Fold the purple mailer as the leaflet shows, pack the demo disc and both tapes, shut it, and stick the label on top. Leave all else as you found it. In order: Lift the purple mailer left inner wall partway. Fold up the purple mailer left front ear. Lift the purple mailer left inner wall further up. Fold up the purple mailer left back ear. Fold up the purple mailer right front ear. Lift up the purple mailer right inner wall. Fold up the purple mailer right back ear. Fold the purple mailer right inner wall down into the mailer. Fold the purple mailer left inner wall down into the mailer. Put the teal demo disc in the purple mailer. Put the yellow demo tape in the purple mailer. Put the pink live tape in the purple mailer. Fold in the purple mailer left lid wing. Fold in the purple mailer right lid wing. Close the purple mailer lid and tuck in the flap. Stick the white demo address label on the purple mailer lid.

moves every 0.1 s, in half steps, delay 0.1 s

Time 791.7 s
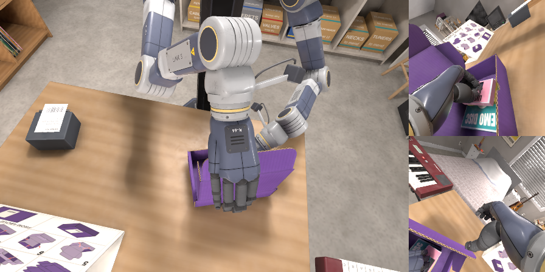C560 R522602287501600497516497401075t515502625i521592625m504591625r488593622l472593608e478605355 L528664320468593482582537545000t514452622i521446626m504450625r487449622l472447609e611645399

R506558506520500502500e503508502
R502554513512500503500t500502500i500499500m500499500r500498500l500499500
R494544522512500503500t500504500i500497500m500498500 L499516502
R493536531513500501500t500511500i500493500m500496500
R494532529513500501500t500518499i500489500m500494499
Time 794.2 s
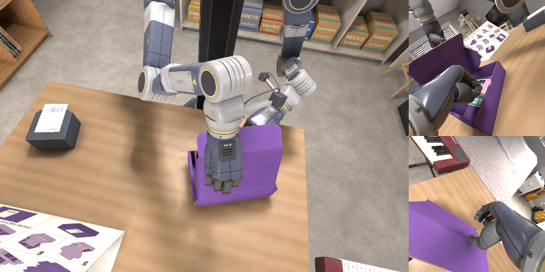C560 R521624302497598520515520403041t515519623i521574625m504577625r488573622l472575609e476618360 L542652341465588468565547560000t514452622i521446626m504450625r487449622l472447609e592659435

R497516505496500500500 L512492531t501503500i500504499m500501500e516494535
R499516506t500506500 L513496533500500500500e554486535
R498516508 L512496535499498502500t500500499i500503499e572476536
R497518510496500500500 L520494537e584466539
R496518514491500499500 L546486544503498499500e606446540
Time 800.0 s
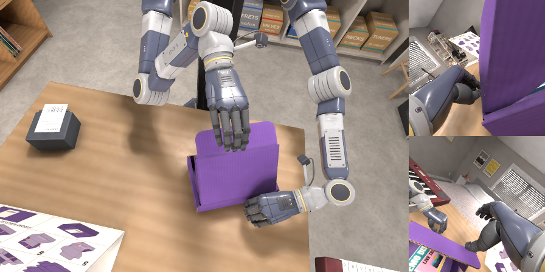C560 R523605315509590457519456412075t515502624i521592626m504592625r488593621l473590609e468633370 L544668290452587501585547524000t515456623i522447626m504450625r487449622l472447609e599617366

Le503492499
hold
hold
R496512519 L501498510
R493524535 L500498516
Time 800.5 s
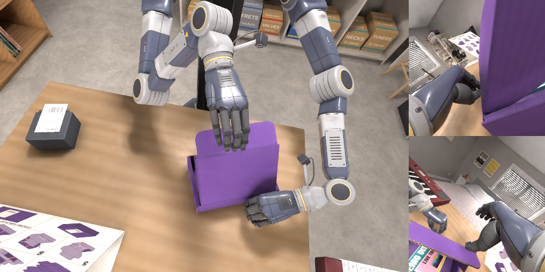C560 R523605315509590457519456412075t515502624i521592626m504592625r488593621l473590609e468634370 L544668290451587501585547524000t515456623i522447626m504450625r487449622l472447609e601617366

R495526536500502500500
R498522527
R499520509
R500518496
R501514491
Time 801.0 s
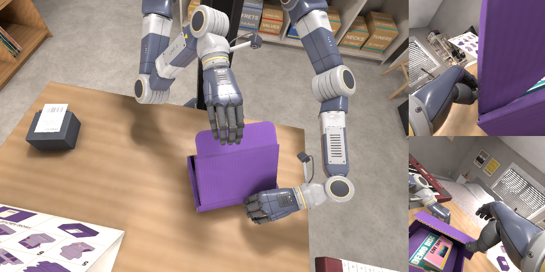C560 R522611321509590457518456412075t515502624i521592626m504592625r488593621l473590609e467639376 L544668292452587501585547524000t515456623i522447626m504450625r487449622l472447609e603618367

R501510494
R500510496
R500514496
R500518496
R499524497e489510514
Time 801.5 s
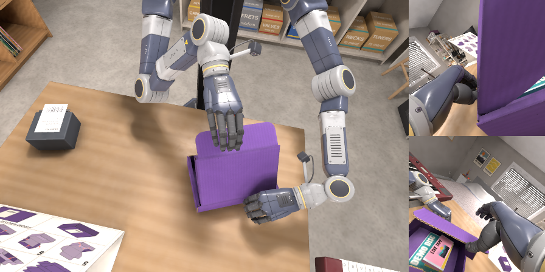C560 R523615319509590457518456412076t514500624i521592626m504592625r488593621l473590609e466641378 L544668292452587501585547524000t515456623i522447626m504450625r487449622l472447609e603618367

R498528499502500501500e490512517
R499526502503500499500
R502526501504500500500
R501526498
R501526498504500500500
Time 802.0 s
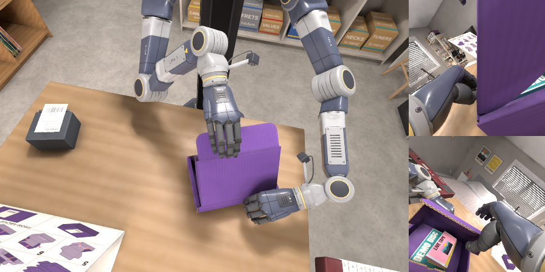C560 R523622319508591460518459411075t515502624i521592626m504592625r488593621l473590609e465645383 L544668292451587501585547524000t515456623i522447626m504450625r487449622l472447609e603618367

R500522500504500500500
R500512500
hold
hold
hold
hold
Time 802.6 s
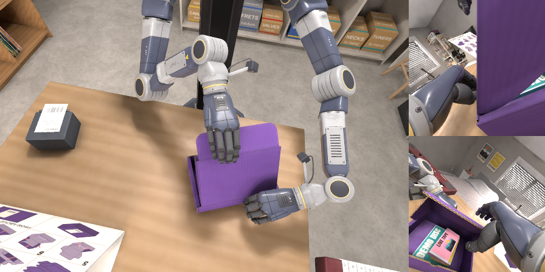C560 R523627318508592462518461410075t515502624i521592626m504592625r488593621l473590609e465646384 L544668292451587501585547524000t515456623i522447626m504450625r487449622l472447609e603618367

R499502497489500498500t500492500i500508500m500509500r500508500l499509496
R499506495477500496500t501484498i500516498m500517499r500516499l499517492
R500510493473500495500t501479494i500522492m500522495r500520495l499520489
R500510493473500495500t500482492i500515492m500515494l499519487
R500510493474500494500t500488493i500511493m500511494r500510495
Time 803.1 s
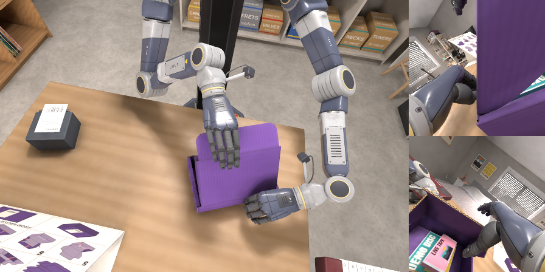C560 R523628315511583445517444419096t515481620i521613620m504613621r487613618l473610599e463653396 L544668292451587501585547524000t515456623i522447626m504450625r487449622l472447609e603618367

R501508491474500494500t498494496m500506496r500507496
R502508492477500496500t500498498r500505497
R502508492480500495500
R501508491481502496500
R501506491483500497500
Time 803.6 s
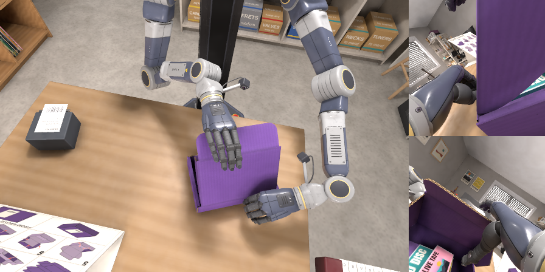C560 R524630312514569429514428432096t515475615i521619616m504619617r487620614l473613596e465658410 L544668292451587501585547524000t515456623i522447626m504450625r487449622l472447609e603618367

R502506489486500496500
R501504487486500496500
R501504487488500497500
R501504487488500497500
R503506483488500497500l499503497
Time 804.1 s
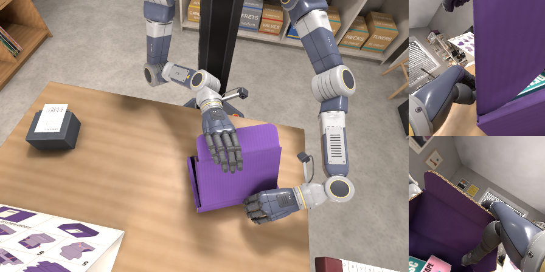C560 R525630308516559421512420442096t515475615i521619616m504619617r487620614l473613596e466659415 L544668292452587501585547524000t515456623i522447626m504450625r487449622l472447609e603618367

R504510481489500498500
R504512481490500497500
R504512481490500497500
R502514480490500497500
R502514480490500497500
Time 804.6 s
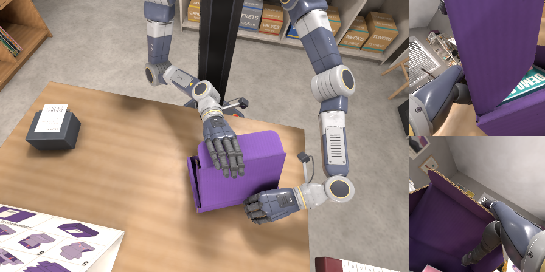C560 R526632303516551416510414450096t515475615i521619616m504619617r487620614l473613596e467659415 L544668291451587501585547524000t515456623i522447626m504450625r487449622l472447609e602618367

R502512480490500497500
R502510480490498497500
R504512481492498498500
R503512483493500496500
R502508485493500496500
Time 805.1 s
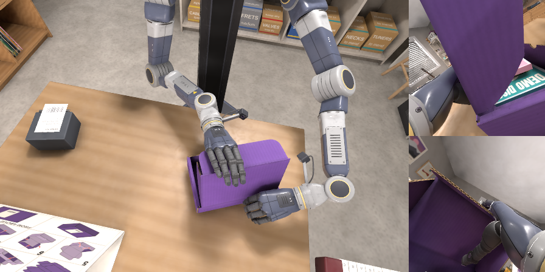C560 R527635298518544412509410456096t515475615i521619616m504619617r487620614l473613596e467659413 L544668291451587501585547524000t515456623i522447626m504450625r487449622l472447609e602618367

R502504489
R500500496497500498500
hold
R498500499
hold
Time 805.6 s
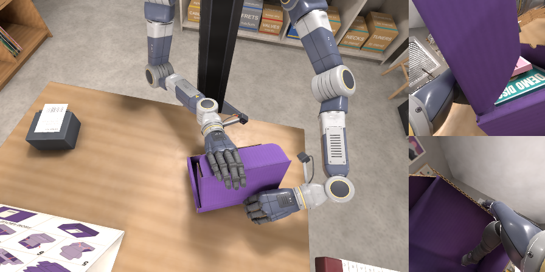C560 R527636297518542411509409459096t515475615i521619616m504619617r487620614l473613596e467658412 L544668291451587501585547524000t515456623i522447626m504450625r487449622l472447609e603618367

hold
hold
R501500491497500498500
R504502481492498498500
R504504477490498497500
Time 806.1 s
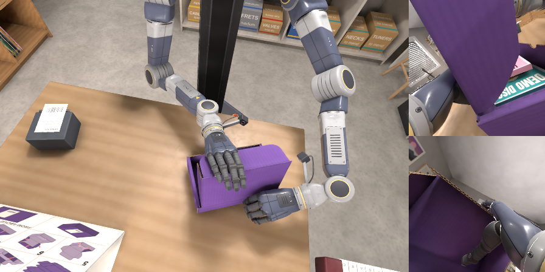C560 R527636295519540410508408461096t515475615i521619616m504619617r487620614l472614595e467658410 L544668292451587501585547524000t515456623i522447626m504450625r487449622l472447609e603618367

R503504479490498497500
R503502483492498498500l499502498
R503502488494498499500l499502498
Rl499502498
Rl500503497 Lt502487495i499509497m501504498
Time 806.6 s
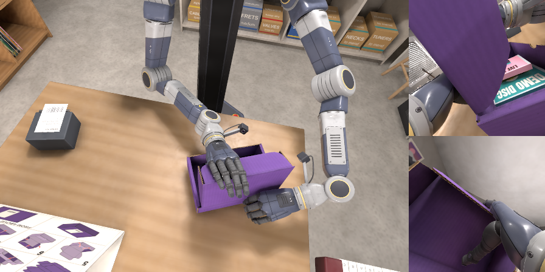C560 R529636291520534408508406467096t515475615i521619616m504619617r487620614l472614595e465657406 L544668291451587501585547524000t515456623i522447626m504450625r487449622l472447609e602618367

R499500506504500498500 Lt504474487i498516493m501507496
R495496516507500500500l499503497 Lt505469483i497519491m501509495
R495494520509500501500l499503497
R494492522509500501500 Lt504475485
R494490522509500501500l499502498 Li496517491
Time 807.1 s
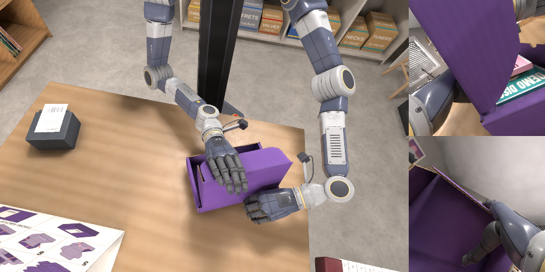C560 R528636295520540411509409461096t515475615i521619616m504619617r487620614l472615594e467658411 L544668292451587501585547524000t515449621i523449625m504451625r487449622l472447609e603618367

R494490522509500501500l500501499 Li496518491
R493492524511500502500
R493492524511500502500
R494492526511500502500 Lt504482490i498515493m500507496
R494490526512500503500 Lt502490494i499510496m500505497
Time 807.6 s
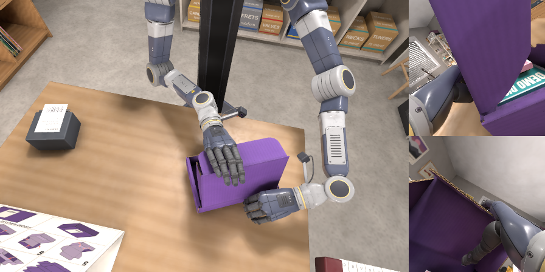C560 R526634301519549415510413452096t515475615i521619616m504619617r487620614l472615594e468659416 L544668292451587501585547524000t514449621i521448625m504450625r487449622l472447609e603618367

R493490528514500504500 Lt501499498i500505498m500502499
R493490531514500504500t500502502i500496503m500496503r500496503l499496503 Lt500507501i501501501m500500501
R493488535514500504500t500510506i500495503m500490506r500495503l499495504 Li500500501
R491486539517500503500i500494504m500495504r500495503l499495504 Lm500499501
R485482545519500504500t500502501i500495503m500495503r500495503l500498502
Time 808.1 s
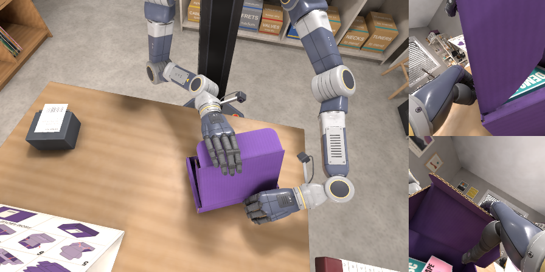C560 R524632310517562423513421440096t515482620i521614619m504612622r487615617l472608600e467660418 L544668292451587501585547524000t514453621i523448626m503451625r487449622l472447609e603618367

R480478549523500504500t500503502i500492505m500493504r500492505l500496503
R481472551525500505500t500505503i500488505m500488503r500489504l500494504 Lt499503500
R482466545526500506500t500509504i500486504m500488502r500488503l500491505 Li500499500
R489460531529500506500t500512503m500494500r500490501
R494452518531500507500t500511501i500495500m500495500r500492500l500496502 Lt499503501
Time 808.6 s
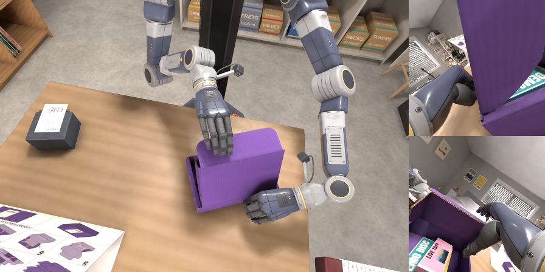C560 R519625323514579440517438423092t515491624i521598626m504599625r488600622l472597606e465657407 L544668292451587501585547524000t514455620i523449626m503452625r487449622l472447609e603618367

R497448505533500508500t500506500i500496500m500495500r500496500l500496502 Li501498501
R499450497534500509500t500504500i500496500m500495500r500495500e503420359
R504458486533500508500t500501500i500500499m500499500 L500498504
R505464475533500508500t500512501i500496500m500498500 Lt499503500
R507472469531500507500t500503500i500498500m500498500
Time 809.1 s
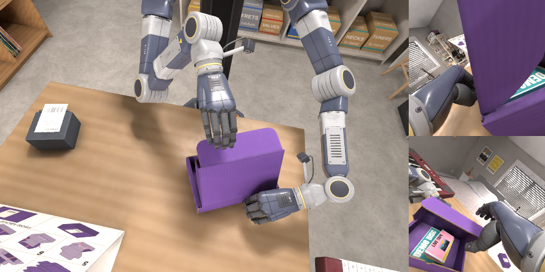C560 R520613321507594467521466408078t515501625i521593625m504594625r488593622l472593608e467638374 L544668292451587501585547524000t514455620i524447627m503451625r487449622l472447609e603618368

R505476468527500505500t500510501i500494501m500496500
R502486480517500503500t500497499i500501500m500499500 Li499501500
Ri500501500 Lt500489496i498508497m500503498
R499498502t500495499 Lt501477489i497515493m501507496
Lt502474487i498515492m501508496
